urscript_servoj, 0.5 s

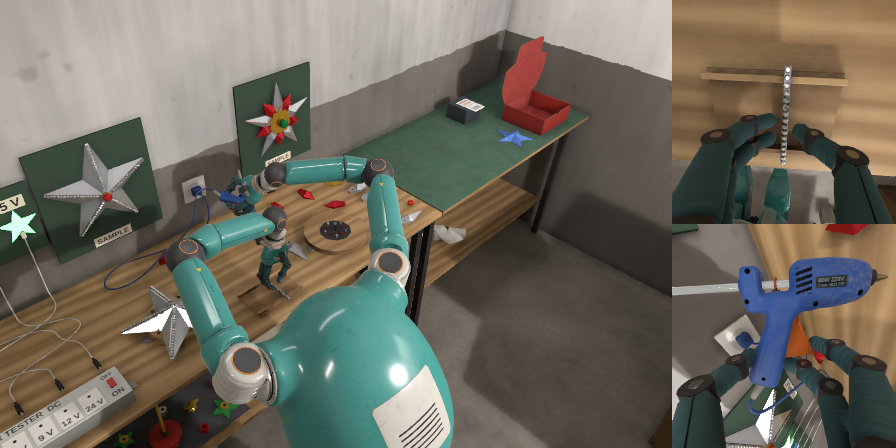R joints 137 74 -95 97 79 -46 -106, 710 -161 172, 69 27 -68, -73 29 -62, 40, tips 0 -38 146, 12 34 147, -12 3 147. L joints 140 24 -90 87 -73 82 -1, 439 -113 46, 0 5 -100, 0 -100 -5, 18, tips 0 18 146, 12 -16 146, -12 -17 147. Torso joints 296. Base. Camera -544 591 1223, 56 -55 -62, -69 -73 2
servoj([2.3844, 1.2932, -1.6564, 1.6949, 1.3776, -0.7945, -1.8465]) # right
rq_move(175) # right
set_thumb([0.000, -0.038, 0.146]) # right
set_index([0.012, 0.034, 0.147]) # right
set_middle([-0.012, 0.003, 0.147]) # right
servoj([2.4351, 0.4185, -1.5668, 1.5136, -1.2668, 1.4270, -0.0088]) # left
rq_move(219) # left
set_thumb([0.000, 0.018, 0.146]) # left
set_index([0.012, -0.016, 0.146]) # left
set_middle([-0.012, -0.017, 0.147]) # left
set_torso([0.296])
set_base([0.000, 0.000, 0.0000])

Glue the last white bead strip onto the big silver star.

servoj([2.3854, 1.2934, -1.6562, 1.6957, 1.3777, -0.7957, -1.8469]) # right
rq_move(205) # right
set_thumb([0.000, -0.021, 0.143]) # right
set_index([0.012, 0.026, 0.145]) # right
set_middle([-0.012, -0.017, 0.136]) # right
servoj([2.4139, 0.4077, -1.5851, 1.5162, -1.2907, 1.4089, -0.0015]) # left
set_middle([-0.012, -0.016, 0.147]) # left
